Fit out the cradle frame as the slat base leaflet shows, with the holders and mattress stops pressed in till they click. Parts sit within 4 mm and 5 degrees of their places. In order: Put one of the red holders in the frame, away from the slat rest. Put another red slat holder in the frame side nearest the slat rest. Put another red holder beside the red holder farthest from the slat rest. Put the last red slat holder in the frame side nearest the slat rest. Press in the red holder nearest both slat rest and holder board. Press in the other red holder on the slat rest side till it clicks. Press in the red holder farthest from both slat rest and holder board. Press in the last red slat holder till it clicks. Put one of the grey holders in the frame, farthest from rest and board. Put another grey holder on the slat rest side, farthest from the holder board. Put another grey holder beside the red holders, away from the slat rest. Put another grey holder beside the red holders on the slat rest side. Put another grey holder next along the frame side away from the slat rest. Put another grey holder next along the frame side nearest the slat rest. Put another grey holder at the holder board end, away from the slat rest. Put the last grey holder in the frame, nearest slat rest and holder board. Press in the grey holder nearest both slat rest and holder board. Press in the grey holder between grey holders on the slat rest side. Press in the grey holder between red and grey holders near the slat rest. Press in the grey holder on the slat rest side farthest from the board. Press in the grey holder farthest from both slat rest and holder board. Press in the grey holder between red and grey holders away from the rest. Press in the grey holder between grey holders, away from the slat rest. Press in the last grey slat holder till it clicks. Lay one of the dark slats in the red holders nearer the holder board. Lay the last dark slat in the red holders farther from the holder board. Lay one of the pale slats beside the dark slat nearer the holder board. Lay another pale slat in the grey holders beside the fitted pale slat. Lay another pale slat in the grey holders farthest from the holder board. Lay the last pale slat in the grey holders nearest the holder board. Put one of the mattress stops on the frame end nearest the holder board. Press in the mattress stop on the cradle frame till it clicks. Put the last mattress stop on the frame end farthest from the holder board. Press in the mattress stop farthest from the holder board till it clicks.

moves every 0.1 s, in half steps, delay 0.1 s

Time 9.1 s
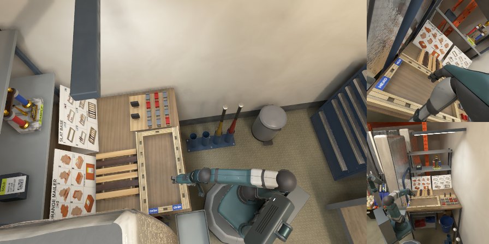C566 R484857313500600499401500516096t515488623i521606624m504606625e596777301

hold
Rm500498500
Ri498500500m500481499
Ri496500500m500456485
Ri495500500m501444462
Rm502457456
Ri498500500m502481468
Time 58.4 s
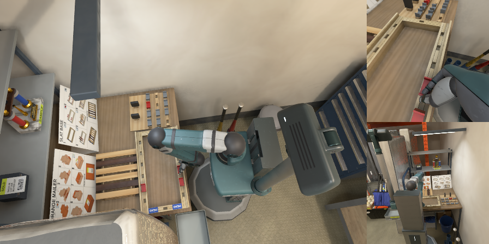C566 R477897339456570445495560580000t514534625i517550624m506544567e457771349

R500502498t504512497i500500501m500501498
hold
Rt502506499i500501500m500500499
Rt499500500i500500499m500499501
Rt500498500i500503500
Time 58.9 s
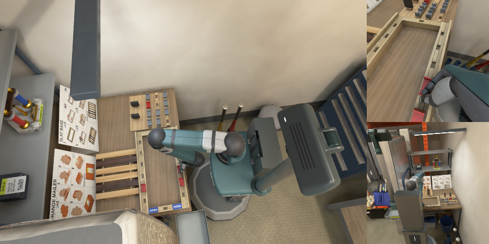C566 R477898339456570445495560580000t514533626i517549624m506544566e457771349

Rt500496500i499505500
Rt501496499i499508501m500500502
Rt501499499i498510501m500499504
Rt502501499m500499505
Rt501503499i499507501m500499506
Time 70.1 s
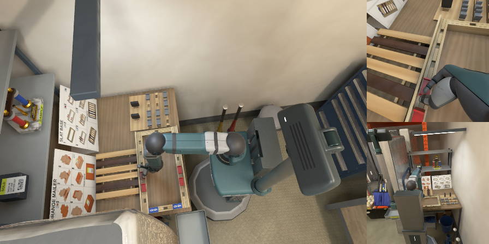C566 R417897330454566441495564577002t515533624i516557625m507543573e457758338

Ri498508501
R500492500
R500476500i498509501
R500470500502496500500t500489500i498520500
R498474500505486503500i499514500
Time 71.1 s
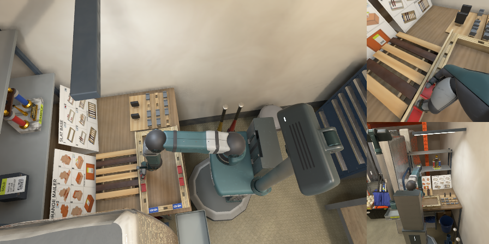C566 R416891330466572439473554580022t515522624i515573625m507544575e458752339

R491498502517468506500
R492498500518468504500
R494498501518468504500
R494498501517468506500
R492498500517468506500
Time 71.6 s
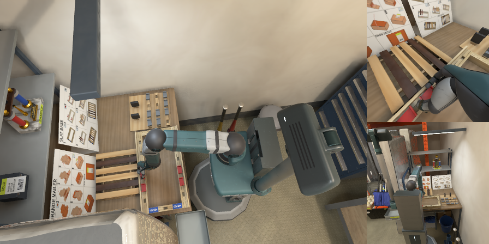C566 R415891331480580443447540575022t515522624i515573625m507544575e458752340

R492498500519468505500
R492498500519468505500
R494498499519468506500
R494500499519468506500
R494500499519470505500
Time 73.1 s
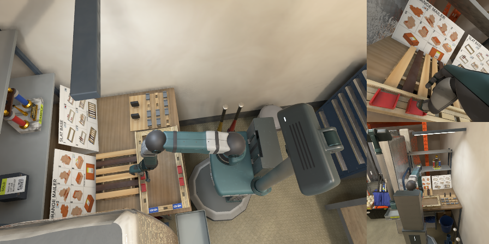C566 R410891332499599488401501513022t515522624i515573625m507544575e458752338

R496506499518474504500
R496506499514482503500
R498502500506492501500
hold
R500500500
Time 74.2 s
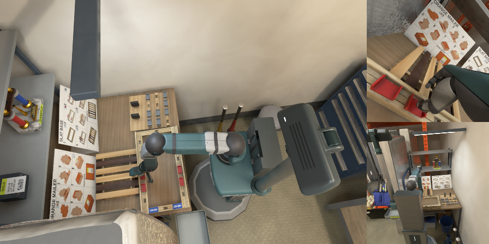C566 R409897332498600500400498497022t515522624i515573625m507544575e457757337

R500534502
R502540500
R502544500
R503528503
R503494503t501502502
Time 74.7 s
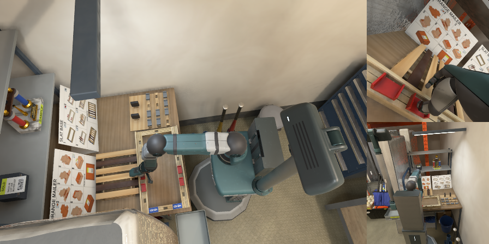C566 R409899332500600500400500497023t514521623i515573625m507544575e457761337

R503468486501496504500
R509456455501490506500
R515466427499484504500
R515486411500480502500t500499499
R510512422500482500500
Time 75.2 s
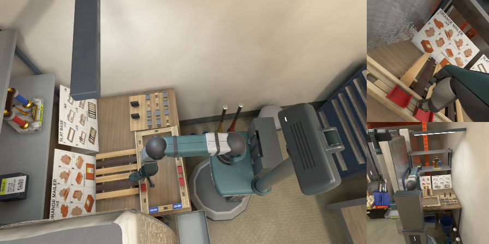C566 R411892321498600500401498488021t515522625i515573625m507544575e458754332

R505538452500490500500
R503550478
R502548492
R502540499500500500500
R504544501t501502501
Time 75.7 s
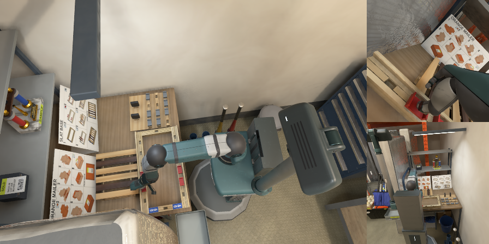C566 R412899312498600499402498482023t514520623i515573625m507544575e458761325

R502530500
R501502502t503501502
R509480504
R523464505
R549464509
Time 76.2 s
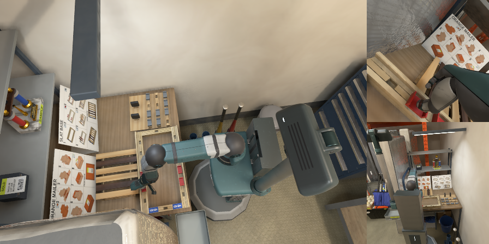C566 R413896312499600500402499482022t516522625i515573625m507544575e458758324

R575482513500498502500t499500500
R589496515
R595500514500498500500
R597500515
R597500515
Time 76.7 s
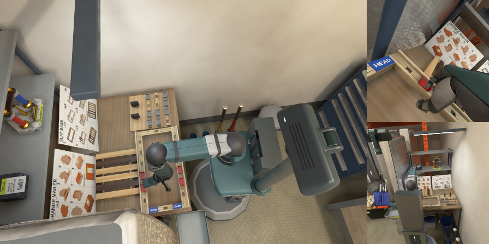C566 R435892315498600500402498481022t515522625i515573625m507544575e459752324

R595500514500498498500
R595502514
R595502516
R595500516
R583504513
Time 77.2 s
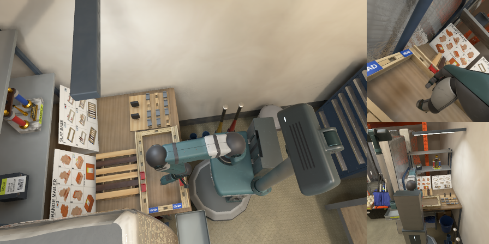C566 R461892320498600500402498480022t515522625i515573625m507544575e459757323

R562516508500500500500
R536526504
R516532502
R504532501500500500500
R500530500
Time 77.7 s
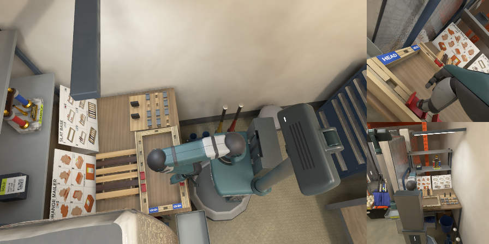C566 R472898321498600499402498479022t515522625i515573625m507544575e458768322

R498528500t500499500
R496534499
R494516501t501497501
R494482501t501496502
R494462519499506504500t501496502
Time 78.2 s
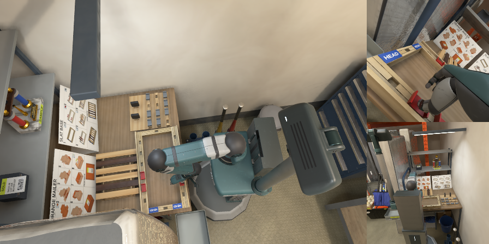C566 R473898321500600500402500479021t515522624i515573625m507544575e458769322

R493458548499518504500t501499501
R494474554500520502500t500501500
R495490532500512502500
hold
hold
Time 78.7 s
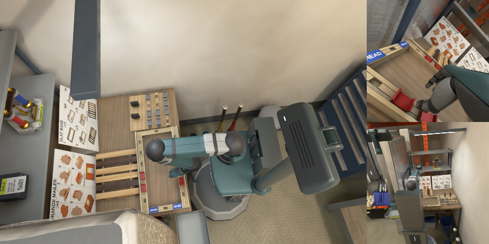C566 R471892330498600499400498491022t515521625i515573625m507544575e457762332

hold
hold
hold
R500502500
hold
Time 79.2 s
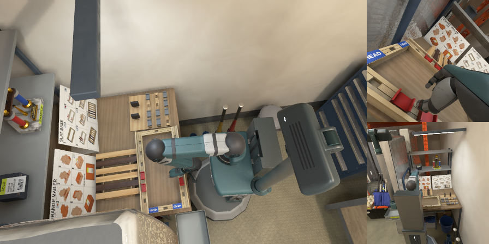C566 R471892329498600500400498491022t515521625i515573625m507544575e457763332

R500500502
hold
hold
R496500536500514500500
R490504568500526500500
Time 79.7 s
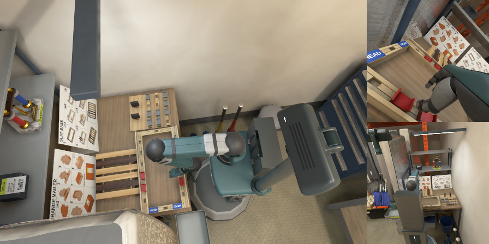C566 R471892330498600500400498492022t515521625i515573625m507544575e457763332

R490520568500526500500
R493538548500518500500
R497546522
R500542508
R501532504
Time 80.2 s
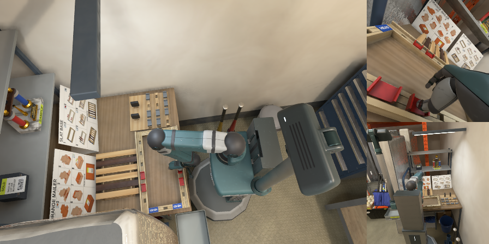C566 R469898342498600500400498509021t515522624i515573625m507544575e457769347

R497530503500500500500
R495502503
R496474501t499497502
R500468502
hold
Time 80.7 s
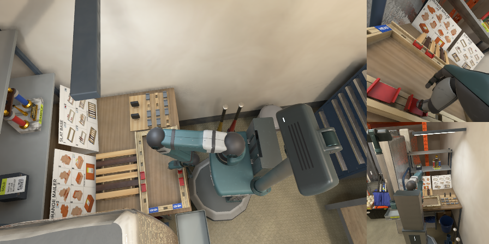C566 R469896342499600500400499509023t515521625i515573625m507544575e457766347

Rt500501499
hold
R497498503t500507499i500494500
R498488518500506500500t500506500i500493500
R495478538500514500500t501514497i502487497m500500498
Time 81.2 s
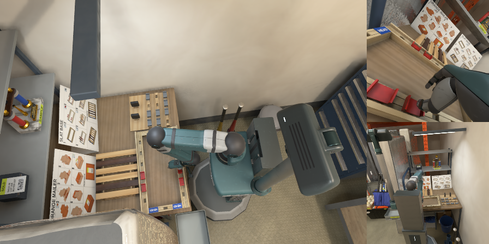C566 R469894343498600501400498509018t515524624i515570625m507544575e457764348

R491482566500524502500t500502500i500496500m500499500
R485492589500532502500t500502501i500497501
R485498601500536502500
R486498604500536502500t500502500i500498500
R488498604498536501500t501517495i502482494m500500499
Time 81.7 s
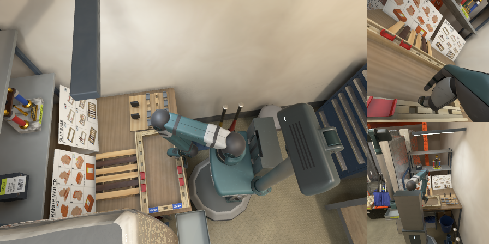C566 R466891364497600500406497535008t515530625i516563626m507543575e461759367

R488498606497536503500t500502500i500499500m500501500
R488498606497536505500
R488498606495536505500
R488498606495536505500
R490498606494534507500
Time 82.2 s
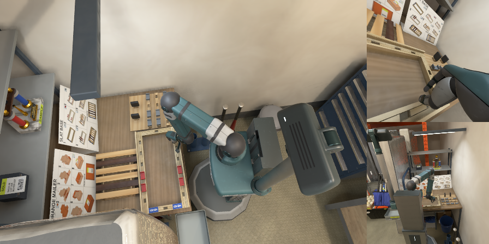C566 R461891391493600497423497564004t515533624i516561626m507544575e472754387

R490498606494534509500
R490498604494534509500
R490498604491534510500
R490498606491534510500
R490496606493532513500
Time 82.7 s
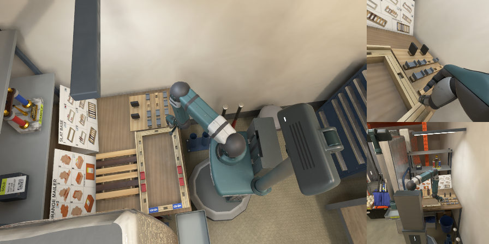C566 R458890419483598493448497585005t515533625i516561626m507544575e483752399

R490498604493532513500
R492498603491532512500
R492498603491532514500
R490498603492532515500
R491500601492530515500
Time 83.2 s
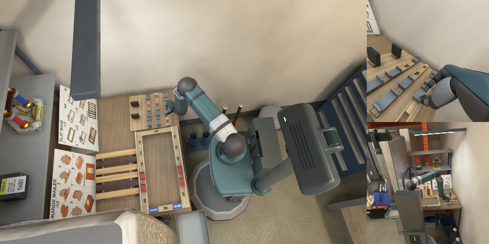C566 R454890446469595492476500597005t515533625i516561626m507544575e491754407

R493510581493524513500
R497518557496518509500
R501516529
hold
R502500500502500500500
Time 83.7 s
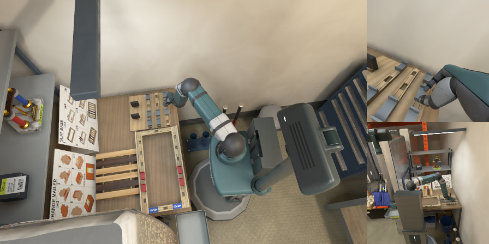C566 R452892462461592494492504600005t515533625i516561626m507544575e495762411

hold
R500502500
R496514501
R492526500
R490534500
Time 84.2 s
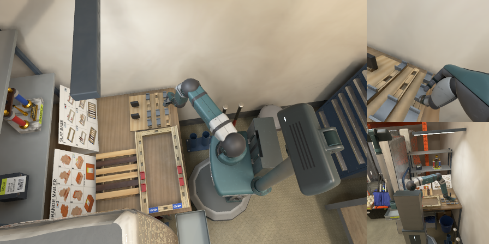C566 R451894462460592494492503600005t515533625i516561626m507544575e495763411

R492534500500500500500
R496530499
R498522500
R500512500
hold
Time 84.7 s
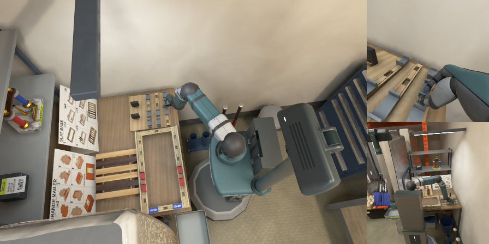C566 R449902463460591494492503600005t515533625i516561626m507544575e494772411

R500504498500500500500
Rt500505500i500495500
hold
Rt500505500i500494500
Rt500500499i501493499
Rt500502499
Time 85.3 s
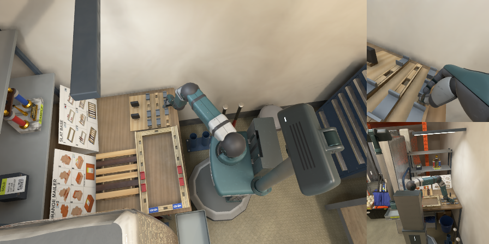C566 R450902462460591494492503600000t515535625i516556626m507544575e494772411

Rt500506498i501497498m500500499
Rt500509498i500496498m500500497
hold
Rm500500497
Rm500500497
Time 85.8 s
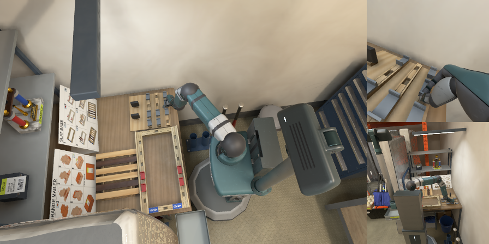C566 R450902462460591494492503600000t515537624i516553625m507544572e494772411

Rm500500497
R500500500m500500497
R500494500
R500486500t501506498m500500497
R500480500t501504499i501497499m500500497
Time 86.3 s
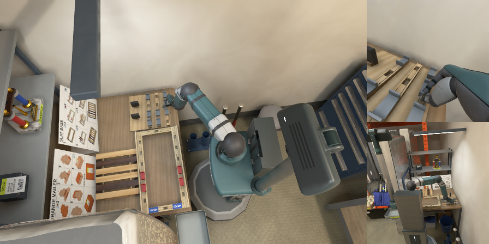C566 R450901462460591494492503600000t515538624i516554625m507544568e494772411

R501476496t501503499m500500499
R504464482498500500500
R509452461496500499500m500500502
R513448435492500500500i500497499
R516452413490500500500
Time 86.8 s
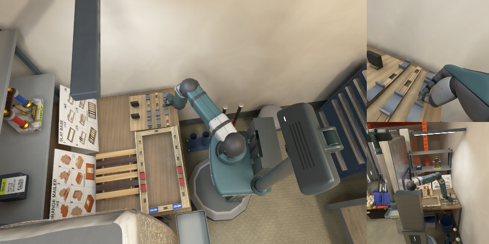C566 R451891457460591492492505600000t516537624i517554625m507544567e494762410

R518456404487500501500i500496499
R519460402487500501500t500504499
R517468399487500501500t501505499i501494498m500500499
R518476395487500501500t500506499i501493498m500500498
R519484393485502501500
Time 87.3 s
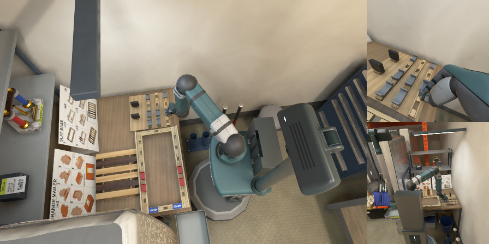C566 R457881431459590483492515599000t516538624i516554625m507544567e491744404

R519490393485502501500t501506498m500500498
R519496393485500501500
R519500392485500501500
R519502392485500503500t501505499i501495498
R519502392485502503500i501494498
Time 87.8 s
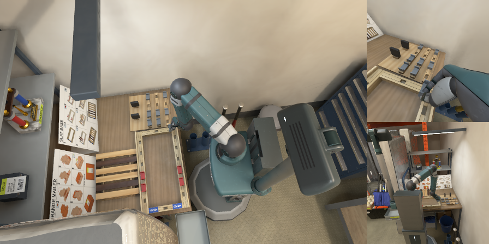C566 R463879402458586472493528596000t516538624i516553626m507544565e484739396

R519502393483500502500t501504499i501496499
R519500393484500500500t500504499i500497499m500500501
R519500393484500500500m500500502
R519502392482500500500
R519502392482500500500
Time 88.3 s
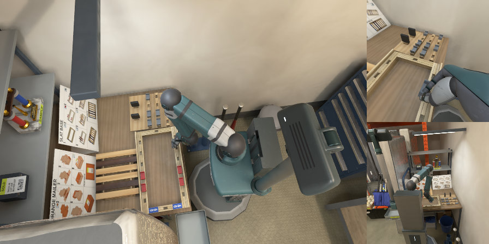C566 R468879373456581461494541591000t515538625i516554626m507544566e473742384

R519502392482500500500
R519502392482500498500
R519502392480498497500
R519504392481496495500
R521508394481496494500
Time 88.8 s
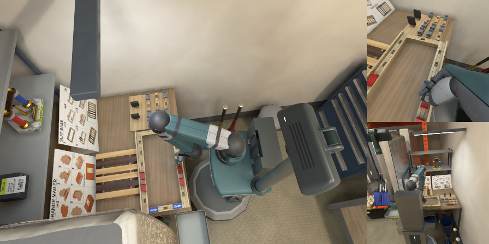C566 R474879345458574447494556583000t515538625i516554626m507544567e461747359

R521510394481496492500
R519512392484494490500i501495498m500500501
R519516392486492489500t501505499i501493498
R520518396488494489500t501506498m500500499
R518524416490496489500t501507498i501493498
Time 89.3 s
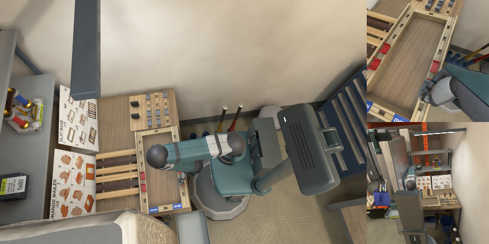C566 R479883317467568435496568573000t515537625i516554626m507544568e460750321

R514528442496496493500m500500498
R507520469m500500498
Rt501506498i501494498
R500500498500500500500t501504499i501496499m499500500
Rm500500502
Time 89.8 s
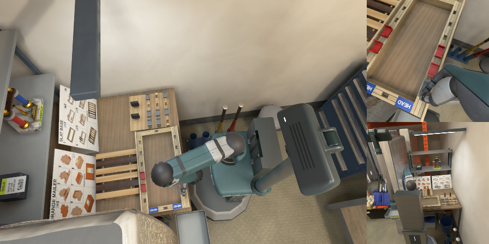C566 R482887306471567432497571571000t515538625i516553626m507544565e466753304

Ri501495498
hold
R500498498
hold
R502500499500500500500
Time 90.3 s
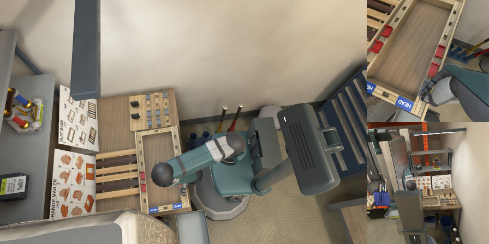C566 R482887306471567432497571571000t516537625i517553625m507544567e466753303

hold
hold
hold
R500514500500500502500
R502528500499500504500
R500528498
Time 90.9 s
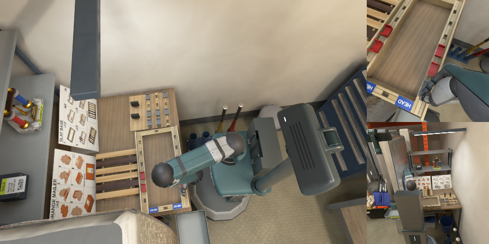C566 R482888305471567431497571570000t516537625i517553625m507544567e466754303

R501522494500498502500
R502518490498498500500
R502516490
R502518492t501507498i500499500m500499501
R502520492t502509498
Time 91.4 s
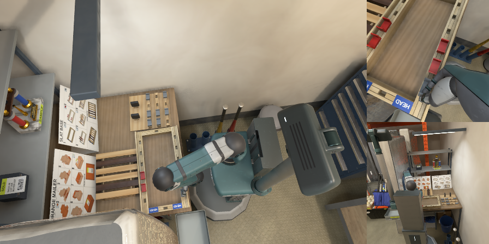C566 R483894303471566430495572570000t515534625i517551624m507544567e467761300

R502518490t502510497i499500500
R503514488498500500500t503512497m500500499
R502510492t503513496i499500500m500501498
hold
Ri500501500m500501499
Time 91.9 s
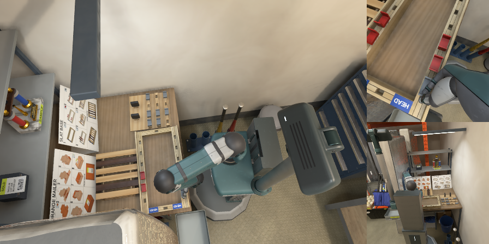C566 R483897302472565430495572569000t514532626i517548624m507543566e467764298

hold
R500504492
R500494492
R499484494
R501474496t503511497
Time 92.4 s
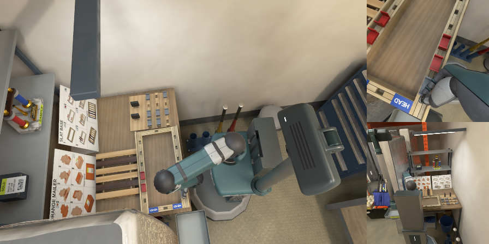C566 R483897302472566430496572569000t515534625i517550624m507544565e468763298

R503468497t502507498i500497499m500500501
R502472499t501505499m500500502
R500480498
R500488500i501495499m500500502
hold
